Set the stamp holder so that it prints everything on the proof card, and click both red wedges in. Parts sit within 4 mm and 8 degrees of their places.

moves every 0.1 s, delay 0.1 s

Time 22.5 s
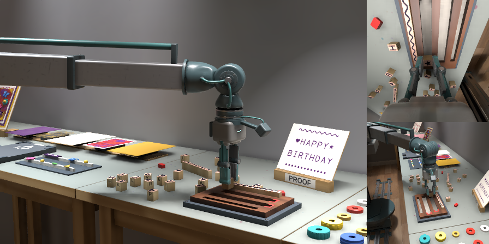C509 R526582558500600500439500421021e501524562

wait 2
R499501501
R498503502
R498505503
R499506502
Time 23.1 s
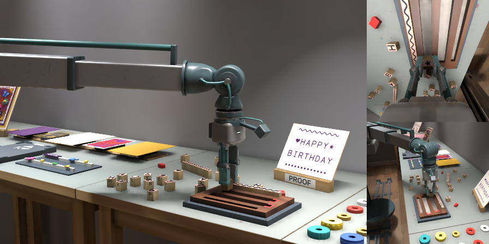C509 R526583558500600500439500421021e501525562

R499507501
R500507500
R500507500
R500507500500500500510
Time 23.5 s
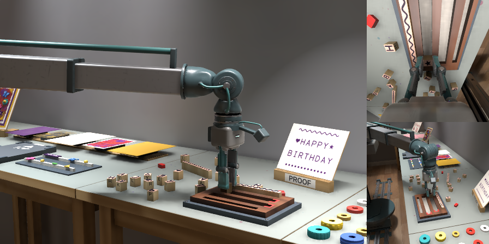C509 R525585559500600500439500421021e500527562

R500505500500500500505
hold
hold
hold
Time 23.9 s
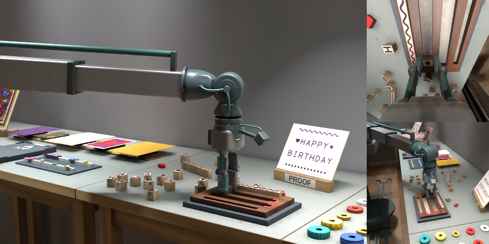C509 R525587559500600500439500421026e500528562

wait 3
R500493500
R499486501
R497480503500499500500
R492480506500497500507
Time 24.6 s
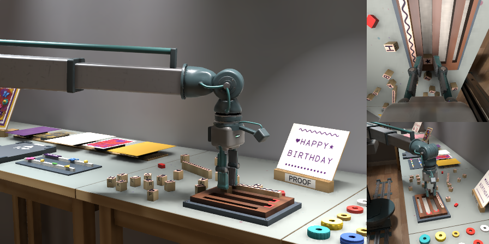C509 R525584559500600500439500421026e500527562

R482486514500492500500
R470494524500487500500
R457499535500482500500
R448500543500478500500
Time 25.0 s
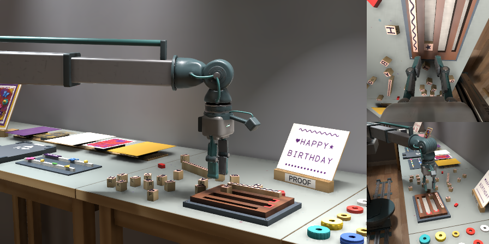C509 R518579565500600500448500414033e495522566

R442500547500476500500
R440500549500475500500
R440500549500475500500
R441500548500475501500
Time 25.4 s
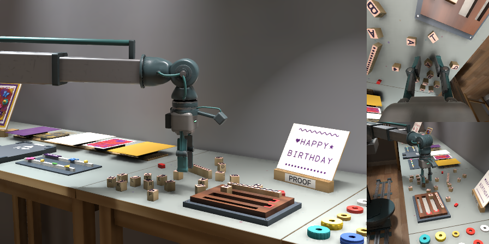C509 R498579581501600500475500403033e475522581

R445501545500477501500
R451502539500480501500
R464504529500485500500
R476507519500490500500
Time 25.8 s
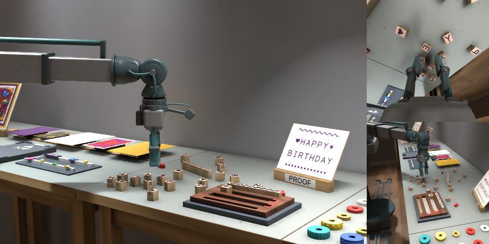C509 R478580596500600500502500400033e455522595

R488508510
R496508504
R500505501501499500500
R501504500
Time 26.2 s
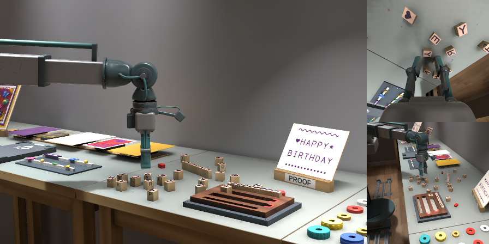C509 R474583600500600500509500400033e449524599

R500502500
hold
hold
R500506500
R500512500
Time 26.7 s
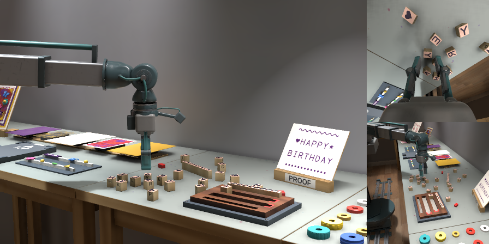C509 R474583600500600500509500400033e449525599

R500516500
R500515500
R500511500
R500508500499500500481
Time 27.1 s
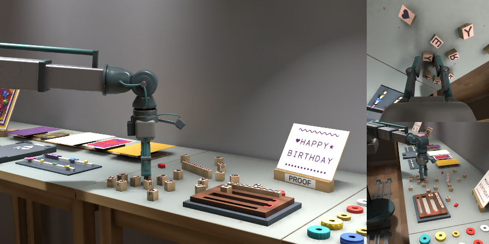C509 R474588600500600500509500400033e449529599

hold
hold
hold
hold
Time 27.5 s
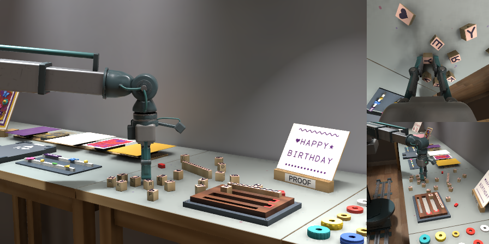C509 R474590600500600500509500400022e449531599

hold
R500499500
R500493500500500500490
R500485500
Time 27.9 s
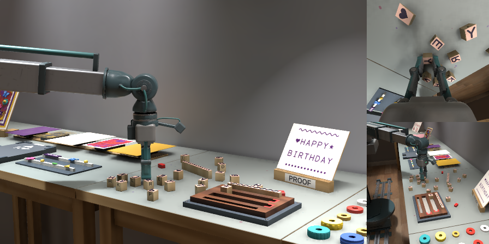C509 R474590600500600500509500400021e449531599

R501475499500498500500
R503470497500496500500
R510472491500487500500
R519479485500477500500
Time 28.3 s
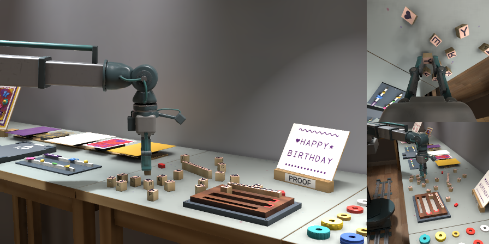C509 R474583600500600500511500401021e449524599

R530488476500464501500
R539495469500453501500
R545499464500446500500
R547500462500442500500
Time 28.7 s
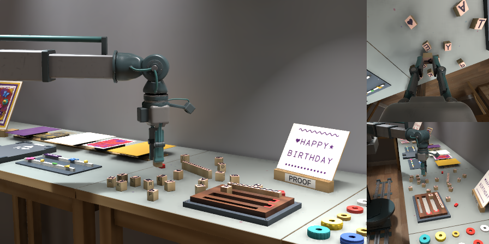C509 R483577592500600500548500412021e459520593

R547500462500440500500
R547500461500440500500
R548500461500440499500
R548500461500440499500
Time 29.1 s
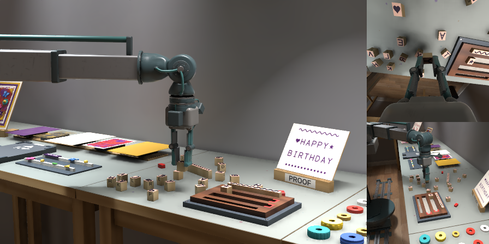C509 R500577579499600500594501465021e476520581

R548500461500439499500
R547500462500440500500
R543500465500445500500
R538502469500452500500
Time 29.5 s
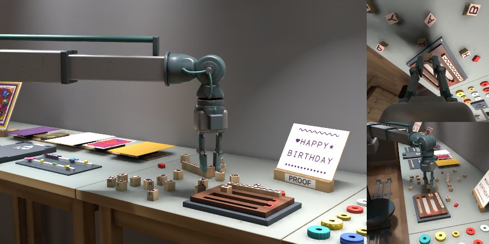C509 R517577565500600500593500537021e493520568

R528506476500464499500
R519510484500475499500
R509512492499487500500
R504511497
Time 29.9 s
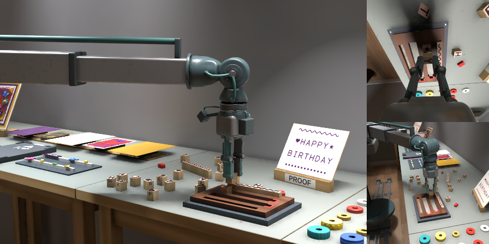C509 R529579556500600500565500576021e504521560

R501508500500499500500
R500505500
hold
hold
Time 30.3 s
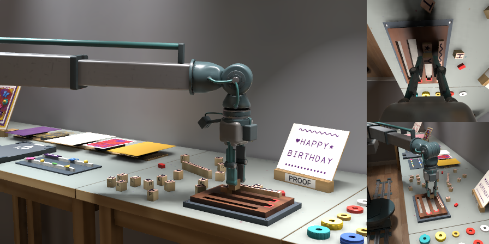C509 R530582555500600500561500579021e505524559

hold
R500501500
R499502501
R497504502
R497505502
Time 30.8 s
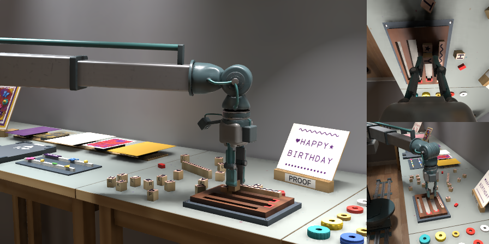C509 R529582555500600500561500579021e505524559

R498506501
R500506500
R500507500
R500507500
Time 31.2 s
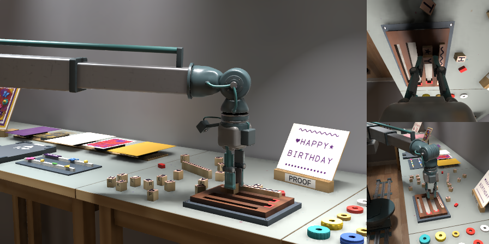C509 R529584556500600500561500579021e504526560

R500507500500500500510
R500505500500499500505
hold
hold
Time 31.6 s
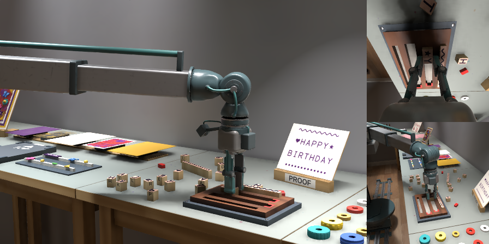C509 R529587556500600500561500580026e504528560

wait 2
R500493500
R500486501500501500500
R500480504500502500500
R499480510500504500507
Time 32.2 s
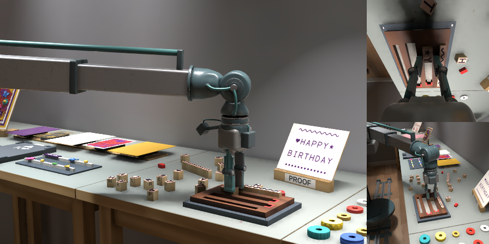C509 R529585556500600500561500580026e504527560

R499486524500509500500
R499494539500514500500
R499499557500521500500
R498500569500526500500
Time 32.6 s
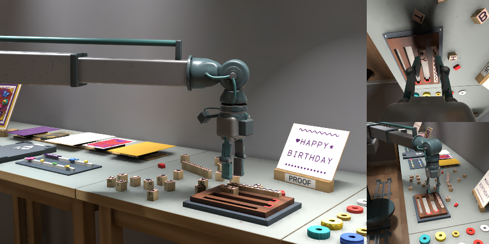C509 R528579563500600500568500573033e504522566

R498500577500529500500
R498500580500530500500
R498501580500530500500
R498500580500530500500
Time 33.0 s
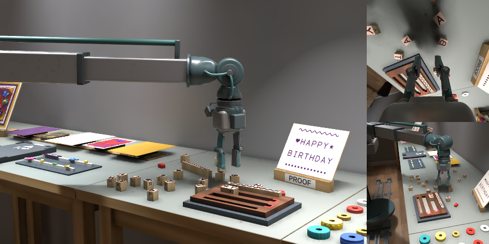C509 R528579589500600500588500547033e503522589

R498500580500530500500
R498500580500530500500
R498500580500531500500
R498500578501530500500
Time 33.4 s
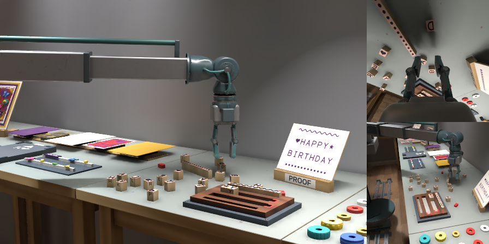C509 R527580617500600499599500512033e502522615

R498501572501528500500
R498502563501524500500
R499504548500518500500
R499507532500512500500
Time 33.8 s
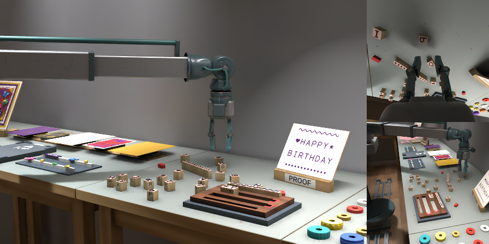C509 R526580643500600500598500478033e501522638

R500508516500507500500
R500508506
R500506501
hold
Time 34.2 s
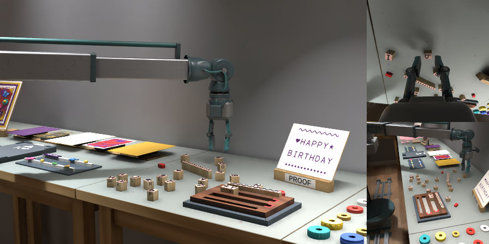C509 R526582652500600499594500467033e501524646

hold
R500500500
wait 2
R500506500
R500512500
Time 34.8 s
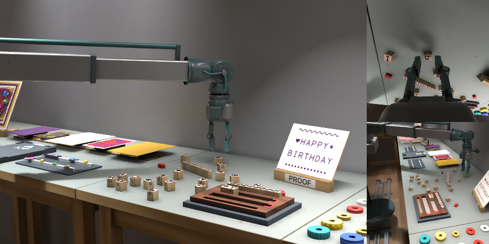C509 R526583652500600500594500467033e501525646

R501516500
R501516500
R500512500
R500508500500500500481
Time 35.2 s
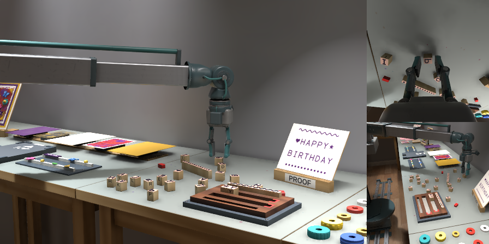C509 R526588652500600500594500467033e502529646

R500504500
hold
hold
hold
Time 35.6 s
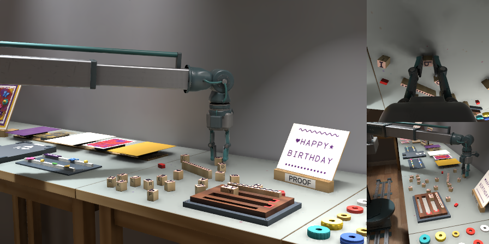C509 R526590652500600500594500467022e502531646

hold
R500499500
R500493500500500500490
R500485499
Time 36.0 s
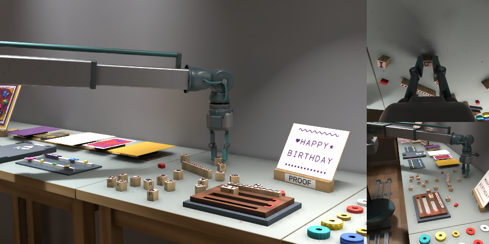C509 R526590652500600500594500467021e502531646

R500475498500501500500
R500470495500503500500
R501472485500509500500
R502478471500516500500
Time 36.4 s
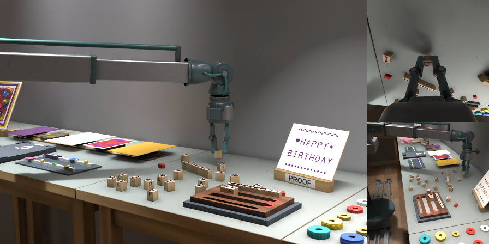C509 R526583651500600500594500466021e502525645

R503488454500525500500
R504495441501532500500
R505499431500537500500
R505500427500539500500
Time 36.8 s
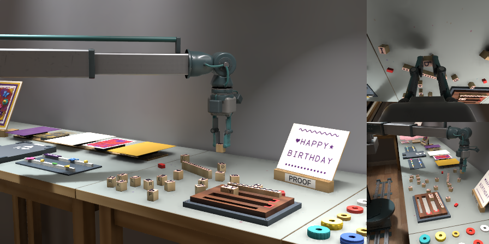C509 R527577637500600500582500442021e502520633

R505500426500540500500
R505500426500540500500
R505500426499541500500
R505500426499541500500
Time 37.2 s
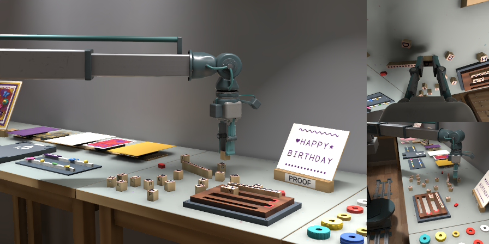C509 R529577611500600501545501411021e504520609

R505500425499541500500
R505500425500540500500
R505500425500540500500
R505500427500540500500
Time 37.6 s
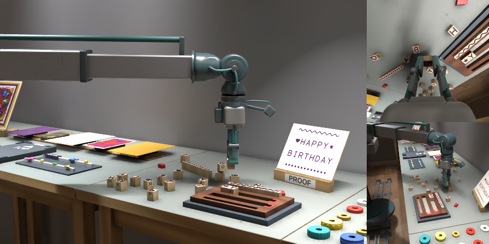C509 R531577585500600500496500400021e506520586

R505500433500537500500
R504502441500533500500
R503506456499524500500
R502510470499516500500
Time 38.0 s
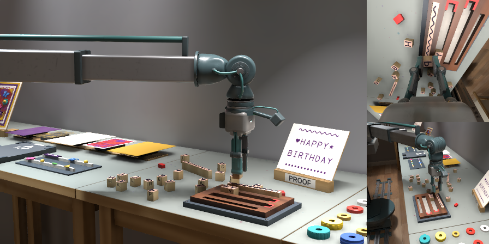C509 R533577560500600501452501412021e508520564

R501512485499508500500
R500511494
R500508499500501500500
R500505500
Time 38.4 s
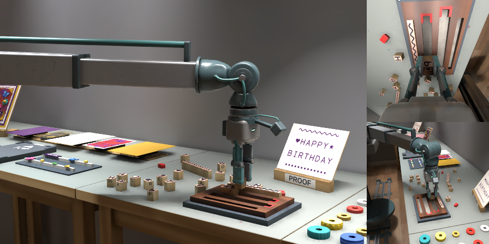C509 R533581552500600500440500420021e509523557

hold
R500501500
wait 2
R500501501
R499503501
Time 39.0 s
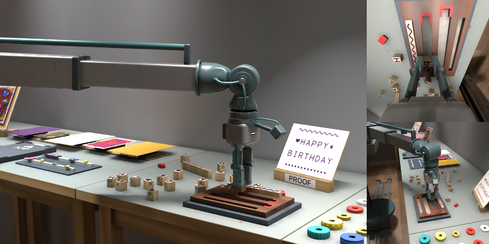C509 R533582552500600500440500420021e509524557

R499505501
R499507500
R500507500
R500507500
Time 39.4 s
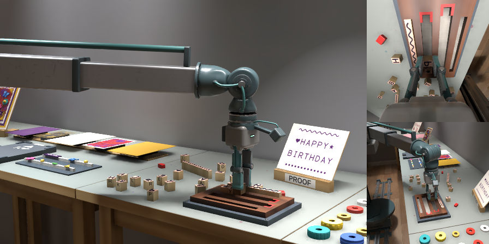C509 R533584553500600500440500420021e508526557

R500506500
R500507500
R500506500500500500510
R500504500500500500505
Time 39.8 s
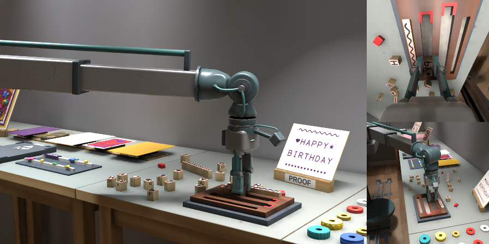C509 R533586553500600500440500420021e508528557

hold
hold
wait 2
R500493500
R499485500
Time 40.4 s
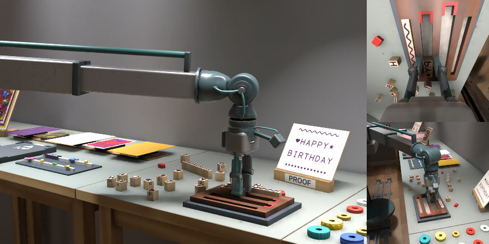C509 R533587553500600500440500420026e508529557

R496480501
R490480502500500500507
R476486505500499500500
R461493507500498500500
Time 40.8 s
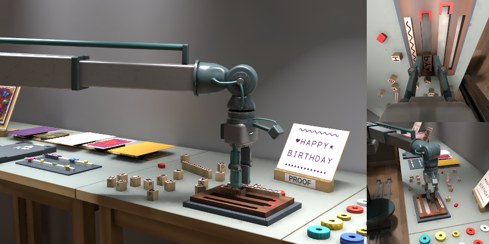C509 R532581553500600500440500420027e507524557

R444498510500496500500
R432500512500495500500
R424500514500495500500
R422500514500495500500
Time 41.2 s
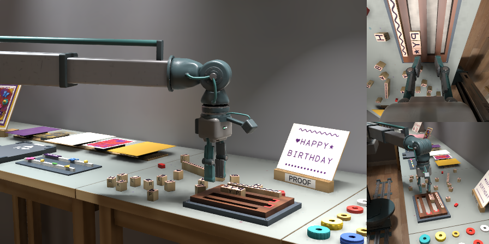C509 R514580556500600500443500418033e490522560

R427501513500495500500
R437502512500496501500
R453505509500497501500
R469507506
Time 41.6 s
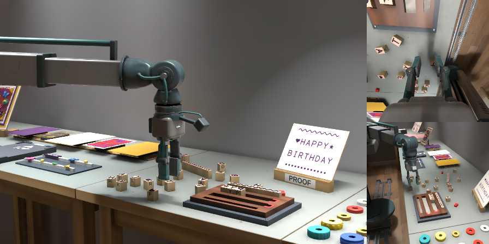C509 R488580560501600500448500415033e463522565

R484508503
R494508501
R499506500
hold
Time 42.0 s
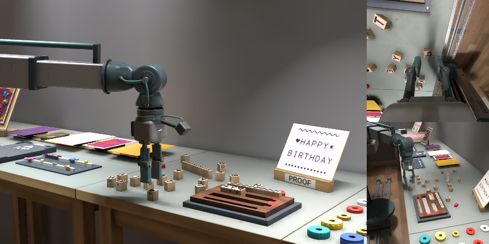C509 R480582562500600500449500414033e455524567

hold
hold
R500506500500499500500
R500512499500498500500
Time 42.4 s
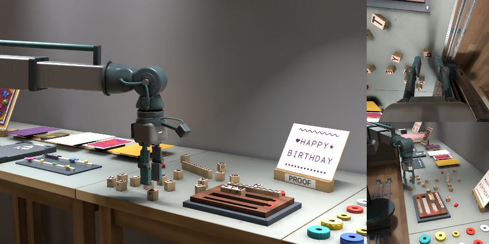C509 R480583562500600500449500414033e456525566

R500516499
R501516499
R500512500
R500508500500500500481
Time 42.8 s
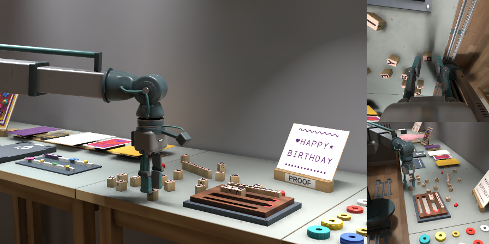C509 R480589562500600500450500413033e456529566

hold
hold
hold
hold
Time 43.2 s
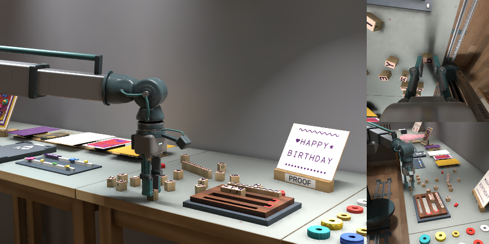C509 R480590562500600500450500413022e456531566

hold
R500499500
R500493500500500500490
R500485500
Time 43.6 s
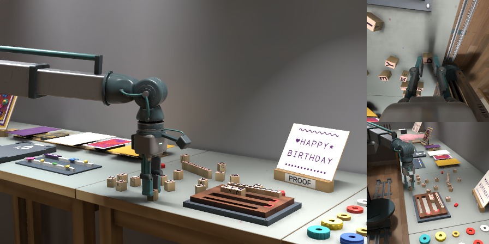C509 R480590562500600500450500413021e456531566

R501476500500498500500
R503470500500495500500
R509472499500486500500
R516478497500476500500
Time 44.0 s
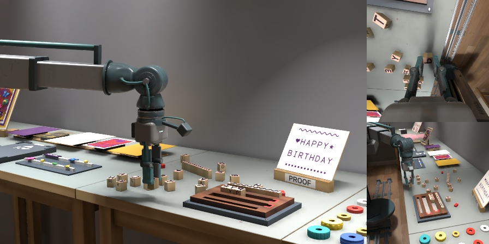C509 R481581562500600500454500411021e456525566

R526488494500461500500
R534495492500449500500
R540499491500440500500
R542500491500437500500
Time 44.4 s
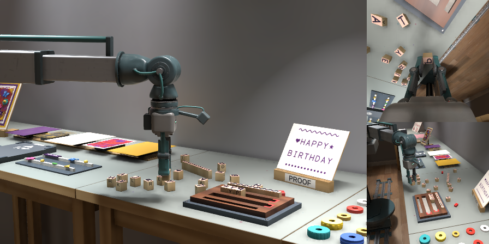C509 R490577560500600500501500400021e464520565

R543500491500435500500
R543500491500435500500
R542500491500434500500
R542500490500434500500
